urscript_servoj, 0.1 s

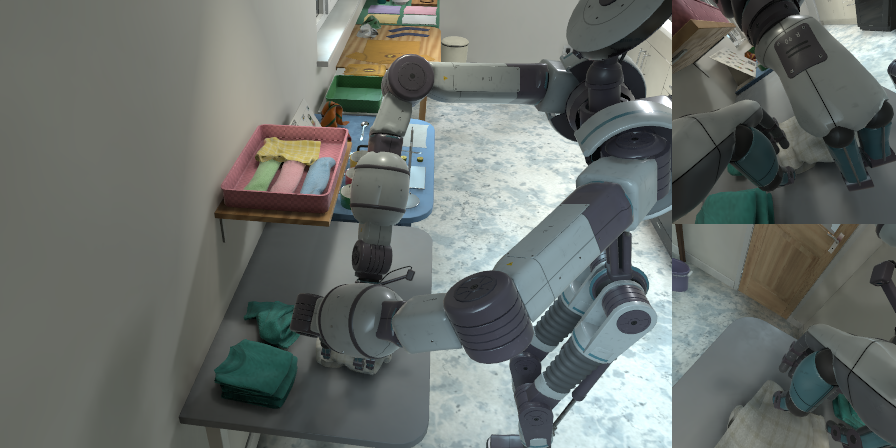R joints 113 -10 -143 88 80 -3 28, 539 269 814, 0 -5 -100, 9 99 -5, 34, tips 21 31 153, 30 86 154, 6 85 154. L joints 89 54 -106 86 -52 43 100, 647 256 823, 1 -5 -100, -8 100 -5, 34, tips 21 -31 154, 30 -85 155, 6 -85 154. Torso joints 537. Base. Camera 456 1285 1892, 13 -82 -56, -99 -15 -1
servoj([1.9658, -0.1830, -2.5028, 1.5437, 1.3880, -0.0444, 0.4896]) # right
rq_move(181) # right
set_thumb([0.021, 0.031, 0.153]) # right
set_index([0.030, 0.086, 0.154]) # right
set_middle([0.006, 0.085, 0.154]) # right
servoj([1.5447, 0.9436, -1.8554, 1.5023, -0.8993, 0.7467, 1.7381]) # left
rq_move(182) # left
set_thumb([0.021, -0.031, 0.154]) # left
set_index([0.030, -0.085, 0.155]) # left
set_middle([0.006, -0.085, 0.154]) # left
set_torso([0.537])
set_base([0.000, 0.000, 0.0000])

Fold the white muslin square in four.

servoj([1.9652, -0.1867, -2.5076, 1.5416, 1.4018, -0.0396, 0.4795]) # right
rq_move(182) # right
set_index([0.029, 0.085, 0.154]) # right
set_middle([0.006, 0.086, 0.154]) # right
servoj([1.5423, 0.9410, -1.8559, 1.4993, -0.8986, 0.7469, 1.7379]) # left
set_thumb([0.022, -0.031, 0.153]) # left
set_base([0.000, 0.000, 0.0002])
